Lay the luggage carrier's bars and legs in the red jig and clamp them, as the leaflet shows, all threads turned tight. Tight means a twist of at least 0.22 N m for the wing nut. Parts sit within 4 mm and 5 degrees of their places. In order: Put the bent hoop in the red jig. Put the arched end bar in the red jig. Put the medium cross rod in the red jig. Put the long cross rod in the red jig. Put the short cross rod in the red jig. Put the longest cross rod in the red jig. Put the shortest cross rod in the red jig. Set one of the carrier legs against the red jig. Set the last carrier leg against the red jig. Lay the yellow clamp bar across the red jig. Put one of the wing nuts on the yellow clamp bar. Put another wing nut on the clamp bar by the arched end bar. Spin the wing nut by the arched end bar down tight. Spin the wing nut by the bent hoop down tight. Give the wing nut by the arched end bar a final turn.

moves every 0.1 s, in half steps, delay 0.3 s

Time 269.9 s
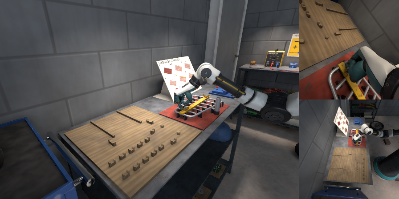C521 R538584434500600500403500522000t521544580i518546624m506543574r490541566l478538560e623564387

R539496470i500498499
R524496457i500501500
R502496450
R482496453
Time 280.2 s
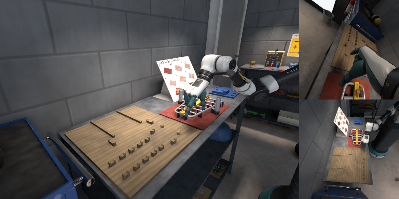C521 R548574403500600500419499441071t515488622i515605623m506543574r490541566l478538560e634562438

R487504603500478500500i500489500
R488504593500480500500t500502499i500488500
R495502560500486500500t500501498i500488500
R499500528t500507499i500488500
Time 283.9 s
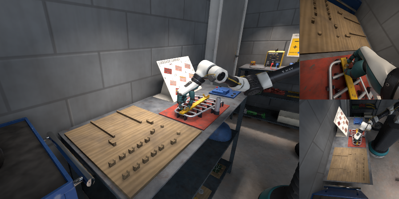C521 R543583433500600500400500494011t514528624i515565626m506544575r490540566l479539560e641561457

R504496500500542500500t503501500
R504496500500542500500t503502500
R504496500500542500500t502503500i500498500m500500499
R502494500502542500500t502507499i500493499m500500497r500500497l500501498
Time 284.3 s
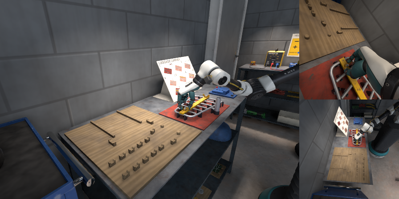C521 R543583433500600500402500522011t514528624i516565625m506544575r490540566l479539560e640565449

R504494500502542500500l501500497
R504496500502540500500i500493498m500500497r500500497
R504496502500528502500t503506499i500494499m500500497r500500497l501500498
Rt503504499i500496499m500500497r500500497l500500498
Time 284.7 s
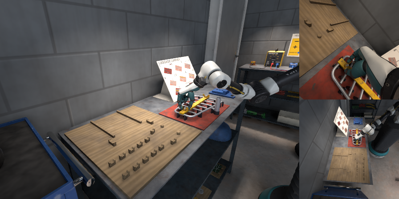C521 R543583433501600500412501548010t512529624i516564625m506544573r490540565l479539559e638566440

Rt504503499i500497499m500500497
Ri499498499m500500499r500501499l500501499
Rt504503500r500501501l500501500
R504496500502508500500t504504500i499497500m500500502l500500501
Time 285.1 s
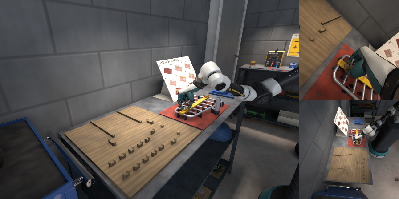C521 R543583433500600500421500561010t511529624i516564625m507544569r490540561l479539556e636566434

R504496500502520500500t504507499i500494499m499500500r499500500l501500500
R506496500500532500500m500500498r499501498l500500499
R506496502500538500500t505505499i500496498
R504496502500540498500t504504500i499497499m500500499
R506496502500540498500t505503500i499498499m500500501r500500501l501500500
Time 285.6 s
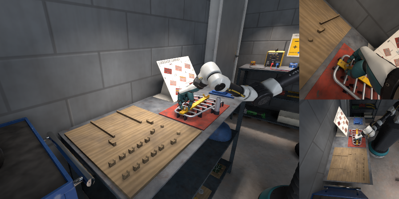C521 R543583433500600500424500565010t511529624i516564626m506544569r490541562l479540556e636566432

R506496500500540500500m500500502l501500501
R506496502502540500500m500500502r500499502
R506496502502540500500t506502500i499498500m500500502l500500502
R506496502502540500500m500500502r500499502
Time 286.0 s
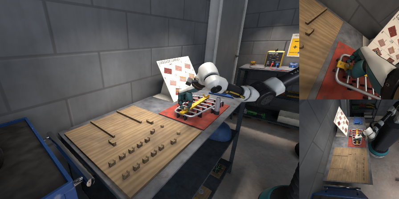C521 R543583433500600500440500580010t510529624i517564625m506544567r490542560l478540555e633562425

R508496502500540500500i498499500m500500502
R508496502500540500500t507502500l501499501
R508496502500536498500m500500501r500500501
Rm500500501r500500501
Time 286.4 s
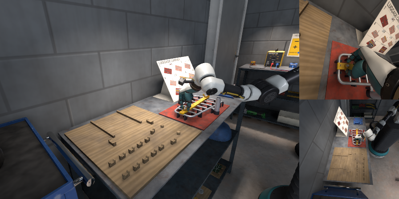C521 R543583433500600500465500594010t508528624i517564626m506544570r490541562l478540556e630557418

Rr500500501l500500501
R510496500500504500500m500500501
Rr500500501
Rm500500501
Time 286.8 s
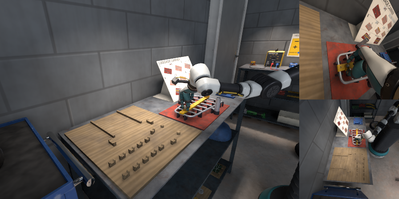C521 R543583433500600500485500599011t506528624i517563626m506544571r490540564l479539557e627549414

R510496500500502498500
R510496500500492498500
R510496500500480498500
R508494502498472498500
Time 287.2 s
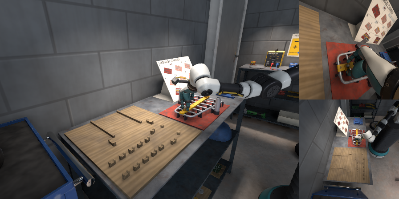C521 R543583433499600500485499599010t506528624i517563626m506544573r490540565l478539558e627550414

R508494502498470498500
R508486502500474498500
R506476502500478498500
R506454502
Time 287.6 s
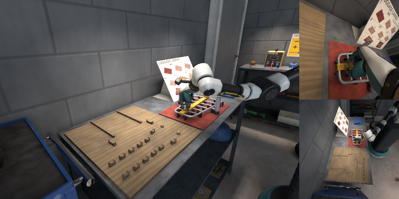C521 R543583433500600500473500596010t508528624i517564626m506544573r490540565l479539558e629554416

R504436502
R504446500
Rt501499500i500501500m500500501r500500501l500500501
R502494500500498500500i500501500
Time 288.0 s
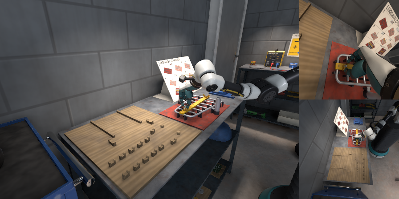C521 R543580434501600500459500591011t513529624i516565626m506544573r490540565l479539558e630557419

Rr500500501
Rm500500501
hold
B501501498
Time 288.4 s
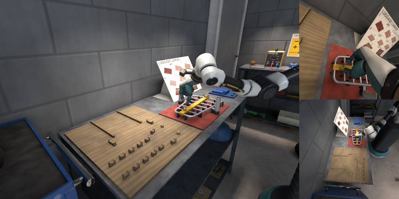C521 R543573434501600500459501591010t515529624i515565626m506544574r490540565l478539559e628554419

B505506490
B511513477
B518521464
B524528452
B529534443
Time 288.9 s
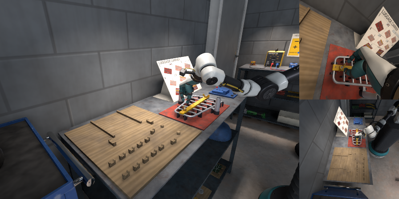C521 R543573434501600500459501591010t515529624i515565626m507543574r490540566l478539559e629554419

B534538433
R502498500 B537541426
B540544422
B541546420
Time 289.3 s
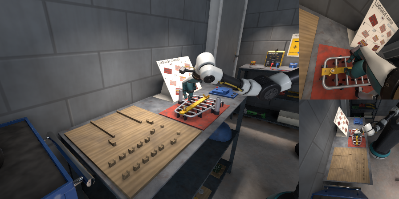C521 R550573445501600500472501596010t515529624i515565626m507543574r490540566l478539559e632554418

B542546419
B540543423
B539542425
B535538432
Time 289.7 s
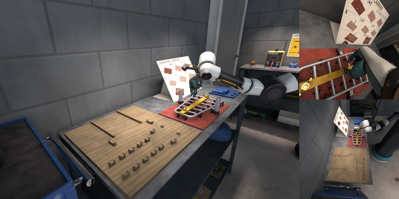C521 R562573461501600499494501600010t515529624i515565626m507543574r490540566l478539559e637554417

B530534440
B524528451
B518521463
B512514476
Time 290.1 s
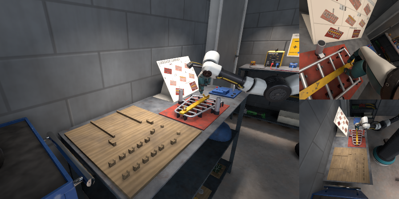C521 R577573473501600499515501599010t515529624i515565626m507543574r490540566l478539559e641554415

B505506489
hold
hold
hold
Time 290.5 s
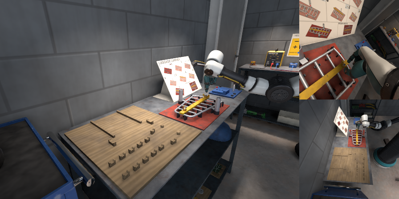C521 R586573479501600499526501597010t515529624i515565626m507543574r490540566l478539559e643554414

hold
hold
hold
hold
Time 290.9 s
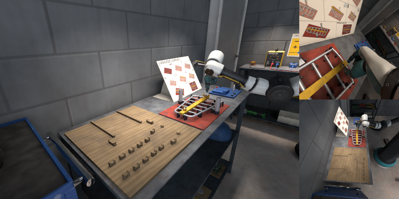C521 R587573479501600499526501596010t515529624i515565626m507543574r490540566l478539559e643554414

hold
hold
R502496496
hold
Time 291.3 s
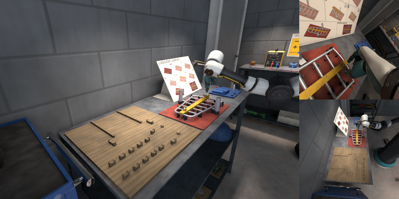C521 R587573479501600499526501596010t515529624i515565626m507543574r490540566l478539559e643554413

hold
hold
R502496498500484500500
R504496500500468500500
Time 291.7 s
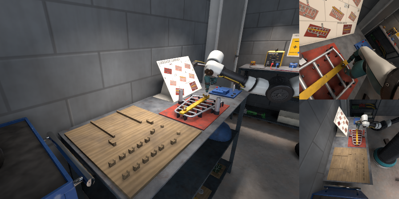C521 R587573479501600499526501596010t515529624i515565626m507543574r490540566l478539559e643554413

R504498500500458500500
R504498500500458500500
R502498498500458502500
R502496498500458502500
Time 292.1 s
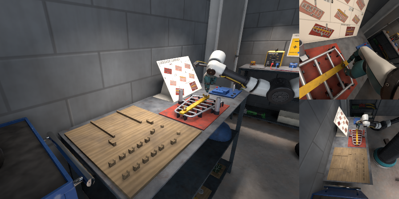C521 R587573479501600499513501599010t515529624i515565626m507543574r490540566l478539559e645556414

R502496500500458502500
R504496500500458500500
R504498500500458500500
R502498500500458500500
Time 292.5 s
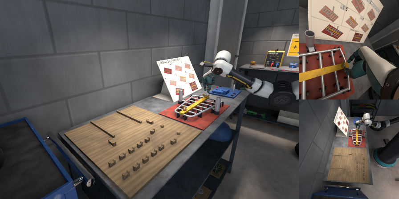C521 R587574479501600500485501599010t515529624i515565626m507543574r490540566l478539559e653561419

R502498500500458502500
R502496500500458502500
R504496498500458500500
R502496498500458500500
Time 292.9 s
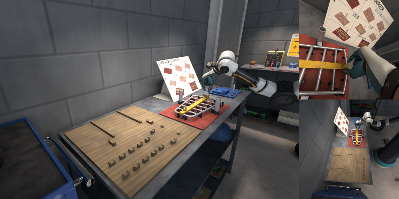C521 R587574480501600500457501591010t515529624i515565626m507543574r490540566l478539559e660563424

R502498498498458500500
R502498500498458502500
R504498500500458502500
R504496500500458502500
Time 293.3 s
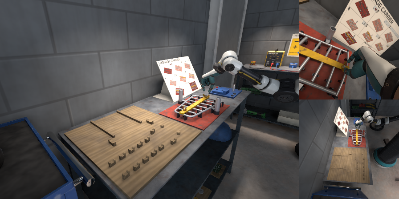C521 R587574480501600500434500575010t515529624i515565626m507543574r490540566l478539559e668562430

R502496500500458502500
R502496500500458500500
R502498500500458500500
R502498500498458500500
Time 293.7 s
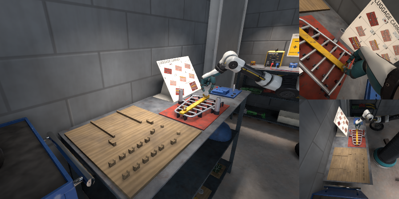C521 R587575480501600500415500553010t515529624i515565626m507543574r490540566l478539559e675558436

R504498500498458502500
R504496500500458502500
R504496498500458502500
R502496498500458500500
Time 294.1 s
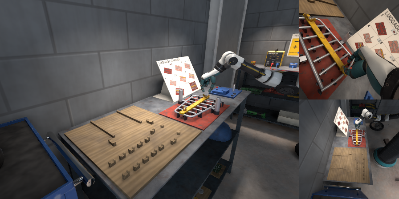C521 R587575480501600500404501527010t515529624i515565626m507543574r490540566l478539559e677555439

R502498500500458500500
R502498498500462500500
R502498498500474500500
hold
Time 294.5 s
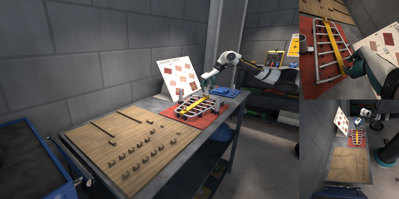C521 R588575481500600500400500502010t515529624i515565626m507543574r490540566l478539559e675551440

hold
hold
R504510498500510502500
R504526500500520502500
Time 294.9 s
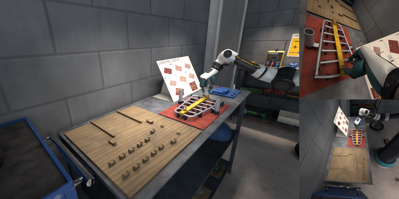C521 R587576481500600500401500483010t515529624i515565626m507543574r490540566l478539559e670549438

R504534500500526500500
R504528498502526500500
R502514496502530500500
R502504496500536500500
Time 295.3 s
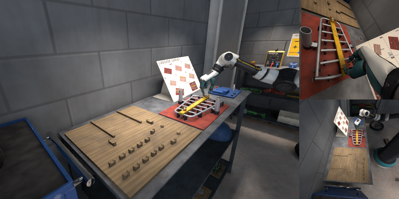C521 R588579481500600500400500491010t515529624i515565626m507543574r490540566l478539559e673551439

R502496498500540502500
R502496498500540500500
R504496498500542500500
R502496496500542500500
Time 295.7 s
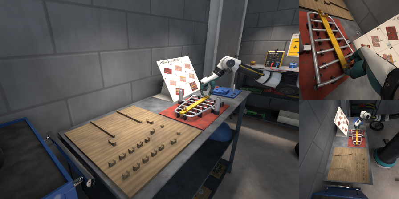C521 R587582481500600500401500513010t515529624i515565626m507543574r490540566l478539559e677554439

R502496498502540500500
R502496498502540500500t502501501
R504496498500542500500i499499500
R504496498500542500500t504502500
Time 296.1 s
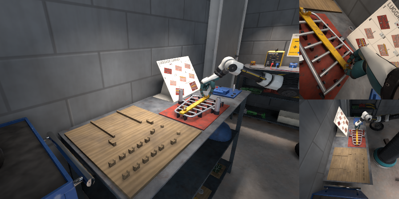C521 R587582481500600500408500540011t513528624i516565626m507544574r490540566l478539559e679557438

R504496500500542500500
R504498500500542500500t505502500i499498499
R504498498500542500500t505502500
R504496498502540500500t506502500
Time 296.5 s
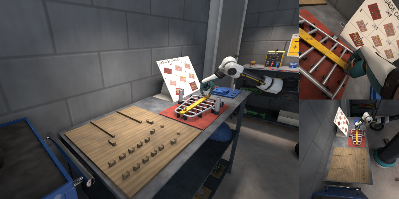C521 R588582481500600500422500563011t512528625i515566626m507544574r490540566l478539559e677561435

R504496498502542498500
R504496498500542498500t507503499i499497499
R504496498500542500500
R504496498502542500500t508503499i498497499
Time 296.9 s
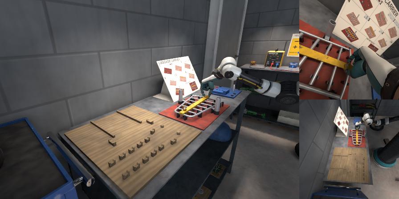C521 R587582481499600500440500580011t512528625i516566626m507544574r490540566l478539559e671565430

R504496498502542500500
R504496498500542500500t507503500
R504496498500542500500t504506499i500495499m500500498r500500499l501500499
R504496498500542498500t504508498i500493498m500500497r500500497l501500497
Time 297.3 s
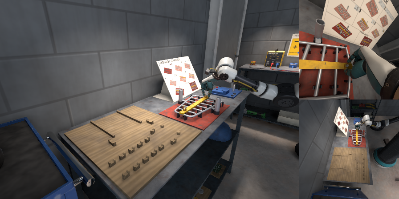C521 R587582481500600500463500593011t512528624i516565625m507544574r490540566l478539559e664566424

R506496498502528498500
Rt507508499i500494498m500500497r500500497
R508496498500504500500m500500497r500500497l500500498
hold
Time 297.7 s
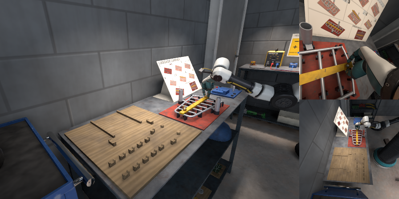C521 R587582481500600500492500600010t507529623i516565625m507544572r490540564l479539558e656564419

Rm500500497r500500497l501501498
Rm500500497l501501498
hold
Rm500500497r500501498l500501498
hold
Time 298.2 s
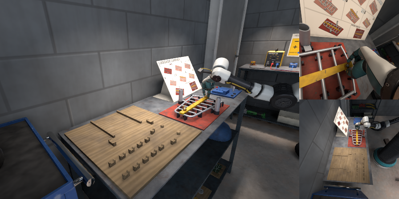C521 R587583481500600500494500600010t507529623i517565625m507544569r490540561l479540555e655564418

hold
hold
Rm500501500r500502499
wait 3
R506496500500514500500
R506496500500524500500
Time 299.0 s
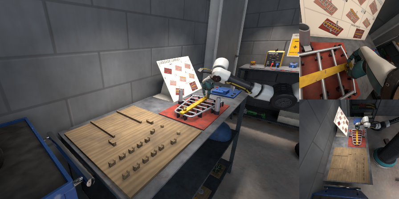C521 R587583481500600500494500600010t507529623i517565625m507545565r490543557l479541552e655564418

R506496498500530498500
R508496498500528498500
R508496498500520498500
hold
R508496498500506500500
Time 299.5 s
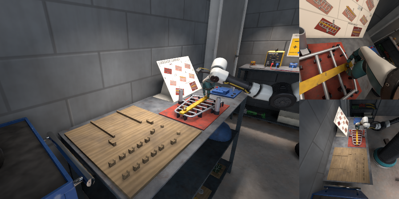C521 R587583481499600500503500600010t506529623i518564625m507545565r490543557l479541552e652562417

hold
hold
hold
R508496498500488498500
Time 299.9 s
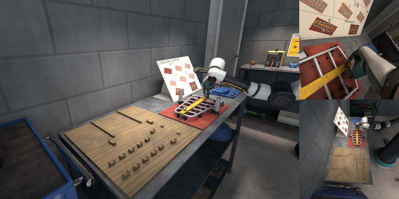C521 R587582481500600500513500599010t505530623i518564625m507545565r490543557l479541552e649561415

R508494498500474498500
R508494498500464500500
R506492498500462500500
R506484500500466500500
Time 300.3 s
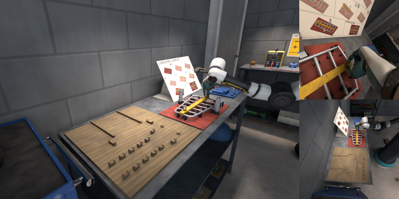C521 R587582481500600500508500600009t507530623i518565625m507545565r490543557l479541552e650561416

R504470496500474500500t505505499
R501446484500484500500t503493502i498505502m500499502r499499502l500500501
R496424466t503471503i498524503m500499505r500497504
R489416444t502460501i499539500m500499507r500499504l500499504
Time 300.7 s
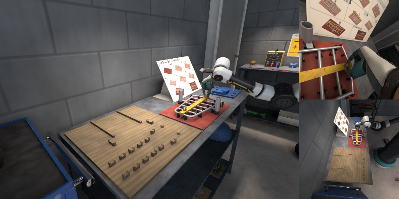C521 R588582481500600500484500599008t512532624i517565625m507545565r490543557l479541552e657565420

R485416429t501463497i500533497m500500505r500499503
R482420421i501520495m500500505r500500502
R484424425i501508498r500500502l500500502
R490448448i500503499r500500502
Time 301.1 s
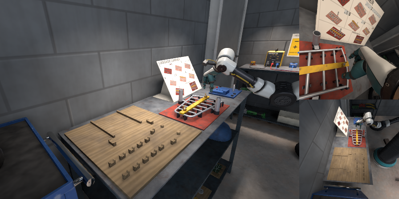C521 R586568474500600500480500598050t515503626i515593627m507543570r490541561l479540555e654562419

R499474476500500500500t500499500r500500502l500500502
Rr500500502
Rr500500502
Rl500500501
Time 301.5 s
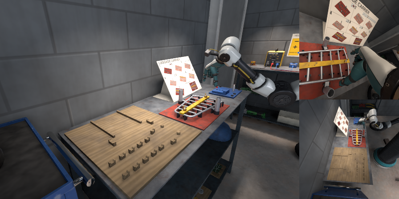C521 R584557462500600500480500598072t515488623i515606624m507543574r490541563l478540557e645559412

hold
hold
Rl501499501
hold
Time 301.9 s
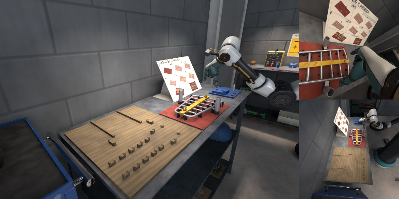C521 R584557462500600500480500598072t515488623i515606624m507543574r490541565l478540559e645559412

hold
hold
hold
R502496498
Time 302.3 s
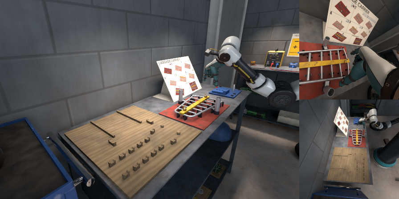C521 R584557462500600500480500598072t515488623i515606624m507543574r490541566l479539560e645559411

hold
